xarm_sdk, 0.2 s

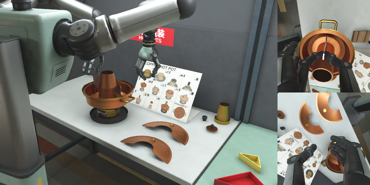R 461 -327 324, 1 1 -100, -69 73 0, 38, tips 0 -29 145, 23 27 146, 0 27 146, -23 27 147. L 569 30 274, -11 3 -99, 95 -30 -11, 0, tips 0 9 144, 23 -77 145, 0 -6 146, -23 -78 145. Base. Camera -651 -721 748, 85 34 -40, 37 -93 1
right.set_servo_cartesian([461.2, -327.5, 323.6, -180.0, 0.5, -136.6])
right.set_gripper_position(254)
right.move_thumb(0.0, -28.8, 144.7)
right.move_index(23.0, 27.0, 146.4)
right.move_middle(0.0, 26.5, 146.4)
right.move_ring(-23.0, 26.7, 146.9)
left.set_servo_cartesian([568.9, 30.0, 274.1, -173.6, 0.0, 72.5])
left.set_gripper_position(0)
left.move_thumb(0.0, 9.0, 143.9)
left.move_index(23.0, -77.4, 145.0)
left.move_middle(0.0, -5.6, 146.3)
left.move_ring(-23.0, -77.7, 144.9)
base.move(0.0, 0.0, 0.0)

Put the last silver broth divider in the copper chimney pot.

right.set_servo_cartesian([461.1, -327.3, 323.8, -180.0, 0.4, -136.6])
right.set_gripper_position(252)
right.move_thumb(0.0, -28.5, 144.5)
right.move_index(23.0, 26.5, 146.4)
right.move_middle(0.0, 26.4, 146.3)
right.move_ring(-23.0, 26.6, 147.0)
left.set_servo_cartesian([569.2, 32.6, 265.3, -173.6, 0.0, 72.5])
left.move_thumb(0.0, -5.4, 137.0)
left.move_index(23.0, -77.1, 145.1)
left.move_middle(0.0, 15.8, 134.9)
